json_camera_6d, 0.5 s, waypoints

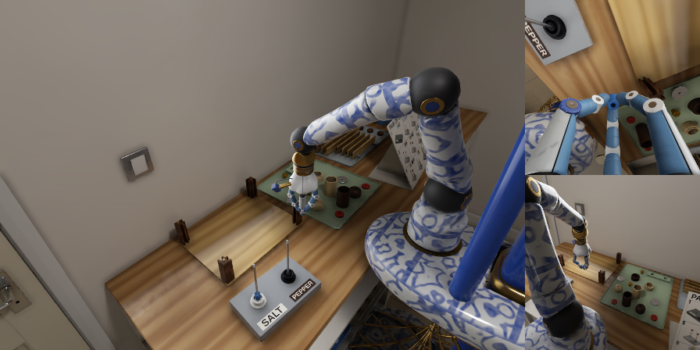R 131 109 973, 7 82 57, 16 -57 80, 11, tips 0 -13 146, 13 7 146, -11 6 146. Base. Camera 812, -6 -82 -56
{"arm": {"position": [0.131, 0.109, 0.973], "rotation": [-0.984, -0.039, 0.173, 0.164, -0.575, 0.802], "gripper": 0.011, "thumb": [0.000, -0.013, 0.146], "index": [0.013, 0.007, 0.146], "middle": [-0.011, 0.006, 0.146]}, "base": [0.000, 0.000, 0.000]}

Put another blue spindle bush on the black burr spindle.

{"arm": {"position": [0.067, 0.151, 0.811], "rotation": [-0.981, 0.156, -0.115, -0.183, -0.551, 0.814], "gripper": 0.000, "thumb": [0.000, 0.000, 0.139], "index": [-0.002, -0.002, 0.137], "middle": [0.004, -0.003, 0.137]}, "base": [0.000, 0.000, 0.000]}
